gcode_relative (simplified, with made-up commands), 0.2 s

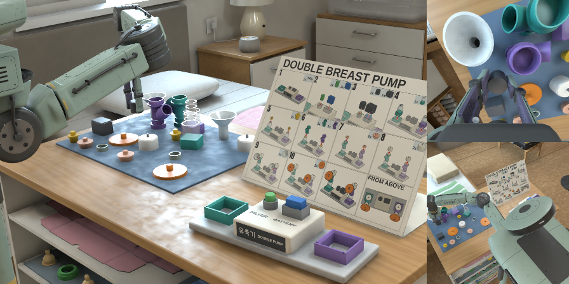R 763 296 75, 1 0 -100, -30 -95 -1, 34. Base. Camera -326 -1173 634, 64 68 -35, 71 -70 -5

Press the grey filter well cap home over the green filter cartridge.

G91 G1 X-5.2 Y-15.4 Z42.0 A-0.1 B0.3 C-1.0 S24.2
